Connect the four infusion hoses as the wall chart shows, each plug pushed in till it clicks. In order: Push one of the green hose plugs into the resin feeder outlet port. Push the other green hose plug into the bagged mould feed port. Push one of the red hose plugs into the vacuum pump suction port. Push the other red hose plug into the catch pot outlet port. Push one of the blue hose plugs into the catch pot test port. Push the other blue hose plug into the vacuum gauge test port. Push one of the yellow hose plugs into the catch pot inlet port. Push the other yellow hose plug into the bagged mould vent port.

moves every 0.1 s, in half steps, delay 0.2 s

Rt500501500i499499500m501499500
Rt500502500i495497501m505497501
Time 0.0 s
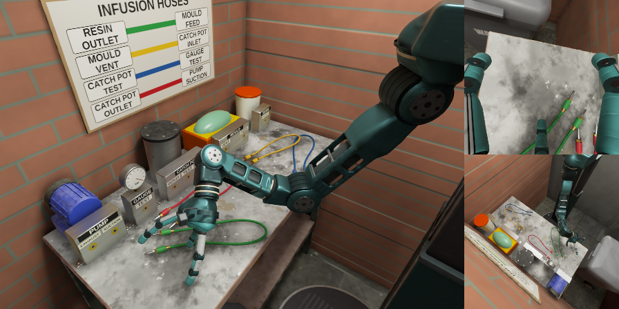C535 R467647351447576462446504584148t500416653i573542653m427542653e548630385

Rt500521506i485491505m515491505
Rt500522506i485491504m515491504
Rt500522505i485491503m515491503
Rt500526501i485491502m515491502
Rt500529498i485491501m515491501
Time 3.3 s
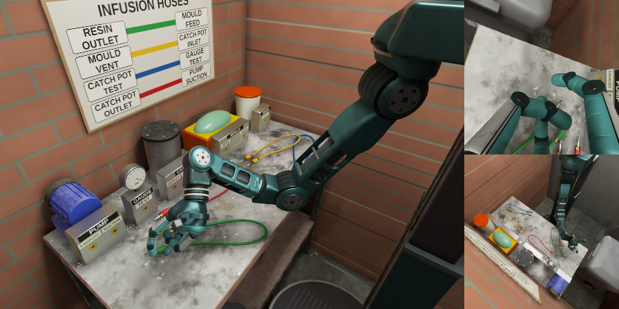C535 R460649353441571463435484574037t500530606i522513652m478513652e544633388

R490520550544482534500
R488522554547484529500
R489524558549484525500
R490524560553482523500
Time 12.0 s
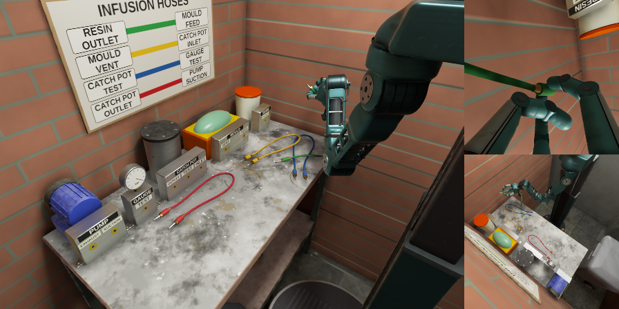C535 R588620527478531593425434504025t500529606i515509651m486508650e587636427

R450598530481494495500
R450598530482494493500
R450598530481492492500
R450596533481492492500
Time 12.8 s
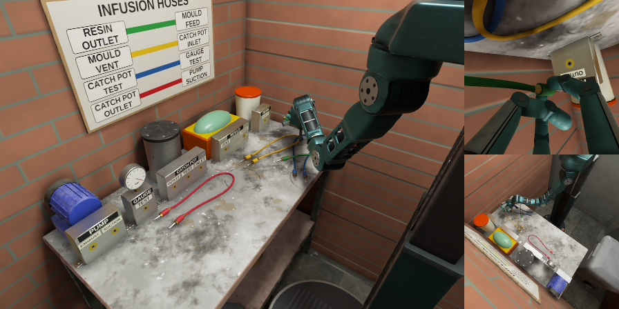C535 R567661540473556579418443513025t500529606i515509651m486508650e579632433

R451546532488502494500
R472522519
R489508506496502498500
hold
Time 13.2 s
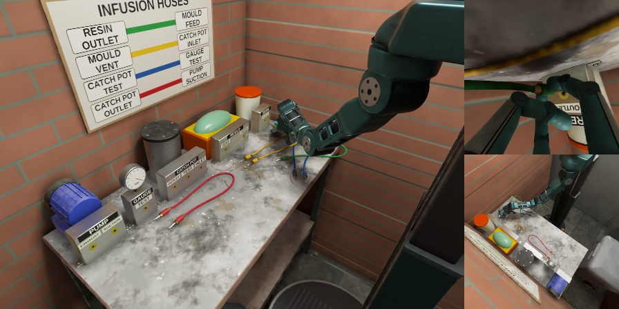C535 R557671547476563574416448517025t500530606i515509651m486508650e573624443

hold
hold
R502490509502498493500
R502480516503494485500
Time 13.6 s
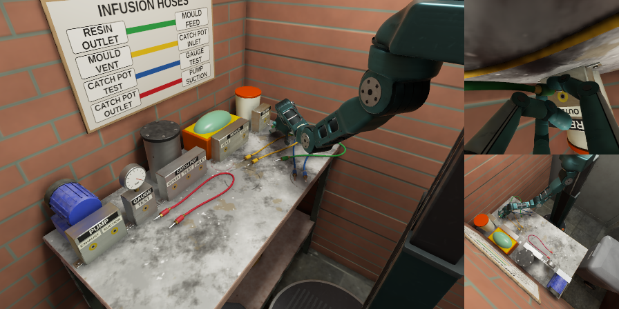C535 R558671547477563574416449517025t500529606i515509651m486508650e573624443

R499478518504492482500
R495484514504494482500
R491490512
R489496508
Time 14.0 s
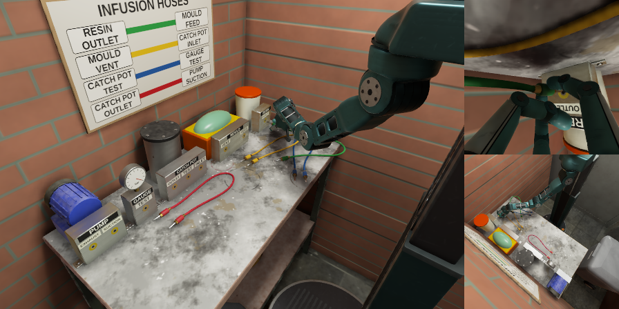C535 R558668550480564574410458512025t500530606i515509651m486508650e571621446

R489500508
R487500510
hold
hold
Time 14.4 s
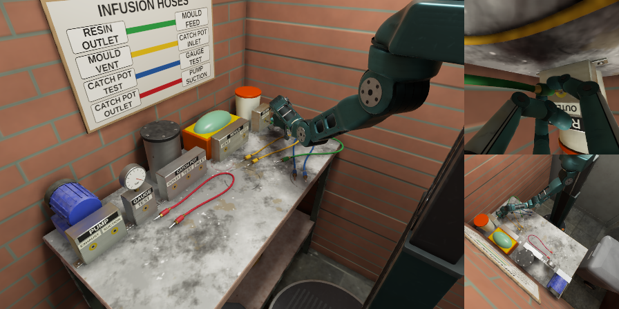C535 R555667552481564575409459512025t500529606i515509651m486508650e569619448

hold
R489498506
R481500512
R478500517
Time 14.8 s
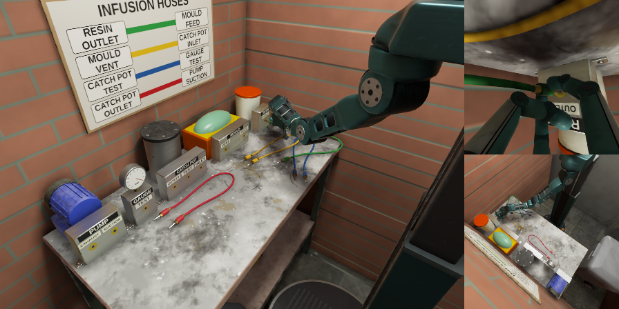C535 R555668553481564575409459512025t500530606i515509651m486508650e569618449

R479500516
R478500514
R477498515
R477498515
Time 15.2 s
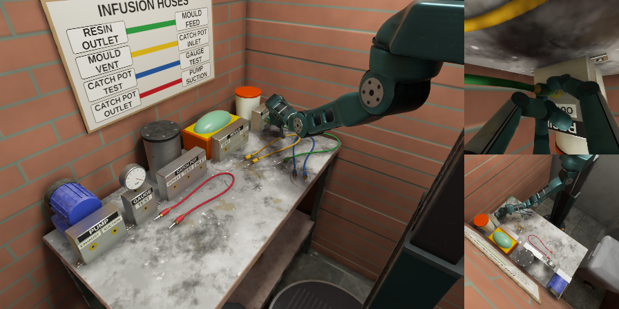C535 R552668555482564574409460513025t500529606i515509650m487508649e566612453

R478500514
R484500509
hold
Rt500500499
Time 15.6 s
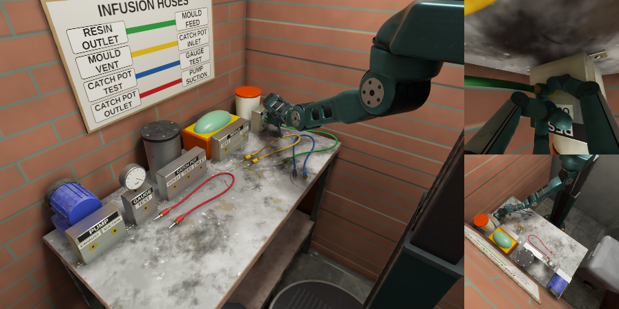C535 R550667557482564574409460513025t500529607i515509650m487508649e565609455

hold
hold
R492500503
R497500500
R500500497
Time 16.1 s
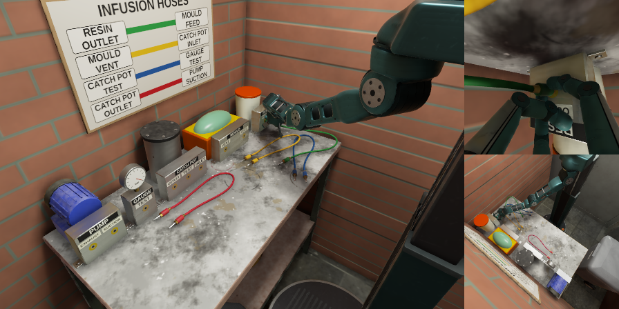C535 R550667557482564574409460513025t500529606i515509650m487508649e565609455

R504500495
R502500493
hold
R502502496t500500499
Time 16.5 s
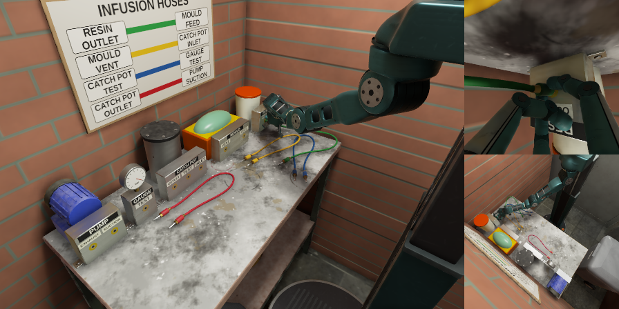C535 R550667556481564575409459512025t500529606i515509651m486508650e566611453

hold
Rt500500501
Ri505503500m495503499
Ri506504499m494504499
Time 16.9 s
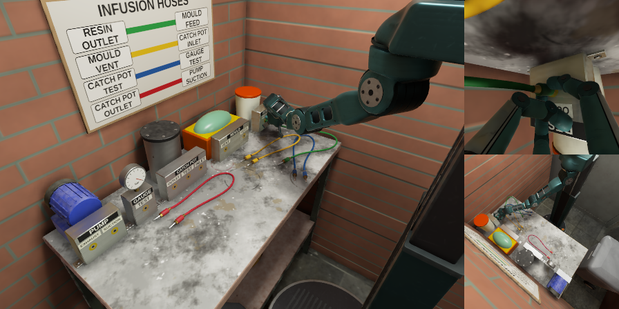C535 R550667556481564575409459512025t500529605i515509651m486508650e566611453

hold
Ri507504499m494504498
Ri503502501m494503501
Ri501501502m497502503
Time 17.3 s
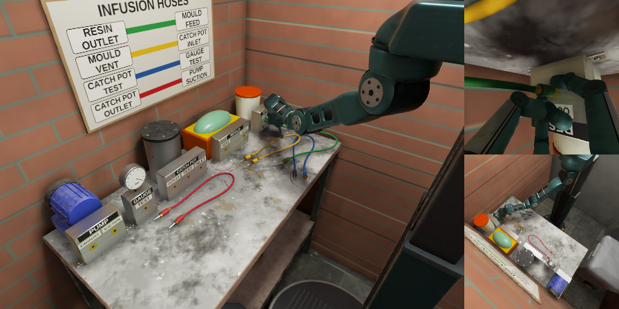C535 R550667556481564575409459512035t500530606i521512650m480511648e566612453

Rm501499502
Ri499499501m502499502
Ri499499501m501499502
hold
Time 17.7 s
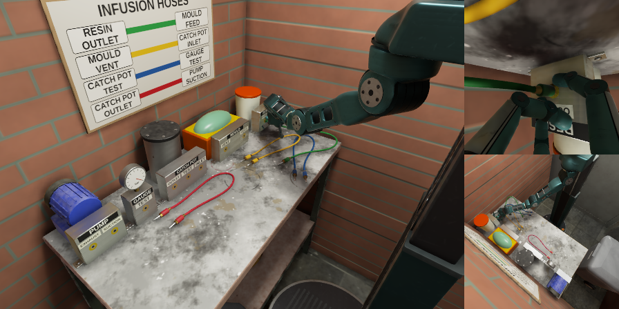C535 R550668556481564575409459512037t500530606i523513652m478513651e566612453

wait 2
R503478485500496500500
R509458468496490501500
R516454442490478503500
R521462426484466505500
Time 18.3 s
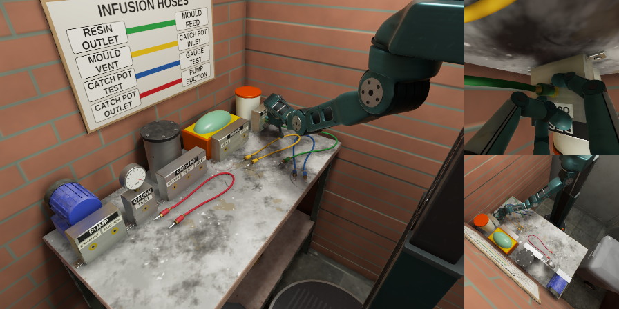C535 R551665554480564574409460510037t500529606i522513652m478513652e568617449

R527478409480456503500
R531492401477452503500
R530506397476450501500
R528512395474450499500
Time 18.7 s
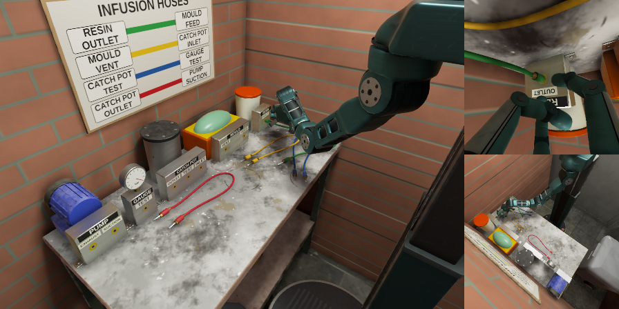C535 R554658538462571559410458493037t500530606i522513652m478513652e576628439

R528514395475448497500
R528514395475448494500
R527514397476450491500
R526514395476450491500
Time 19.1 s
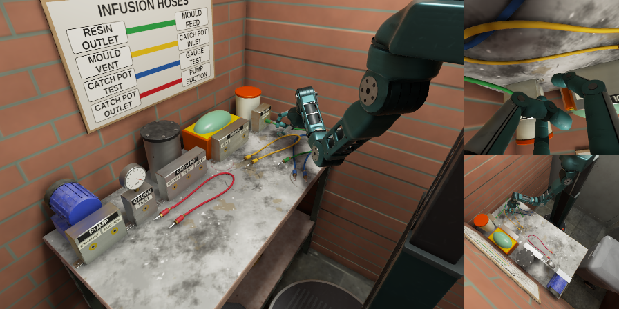C535 R560661516447580530416456470037t500529606i522513652m478513652e583633432

R523514407480456490500
R519510425483464491500
R512506453490476493500
hold
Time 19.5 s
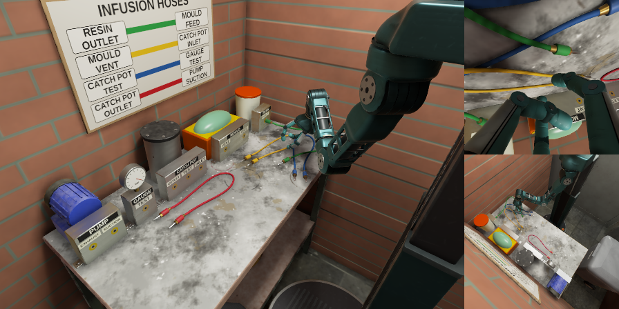C535 R565663495448586500426455450037t500530606i522513652m478513652e585636427

hold
hold
hold
R494512495490498497500
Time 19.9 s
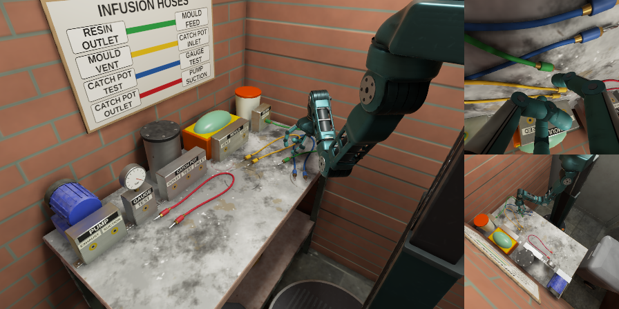C535 R566664491450587494429455446037t500530606i522513652m478513652e585636426

R488526494482494493500
R485542494476490491500
R486548495473488491500
R490548497478490491500
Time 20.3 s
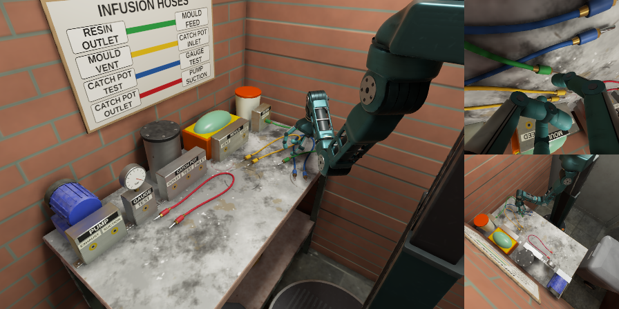C535 R565667490453587485429453448037t500529606i522513652m478513652e584635429

R496538498488494494500
R499526498495498496500
R500516500
hold
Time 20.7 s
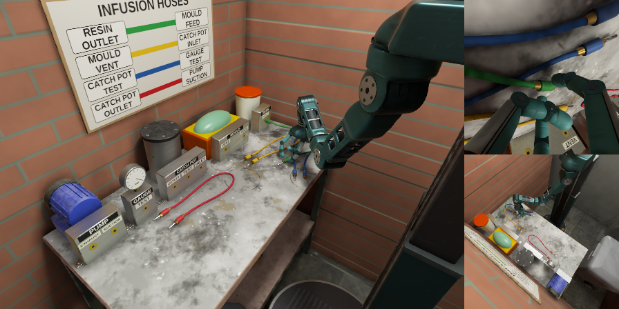C535 R563676489459586471430449450037t500530606i522513652m478513652e582633433

R500502500
hold
hold
R500498500
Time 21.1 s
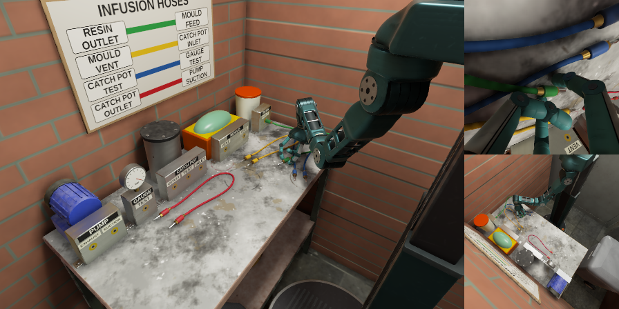C535 R563678489459586471429450450037t500530606i522513652m478513652e582633433

hold
R500498500
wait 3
Ri494496501m506496501
Ri487493494m513492494
Ri487492494m513492494
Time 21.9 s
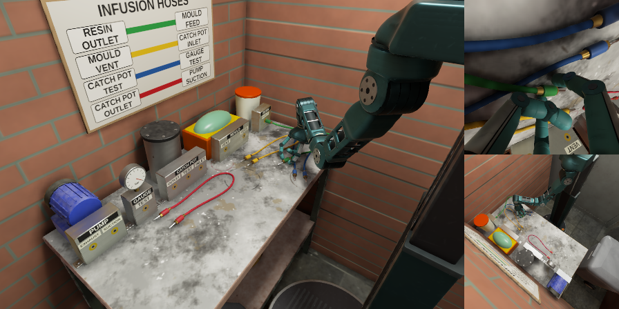C535 R563677489459586471429450450037t500529606i522513652m478513653e582633433

Ri487492493m513492493
Ri487493492m513493492
hold
Ri488493493
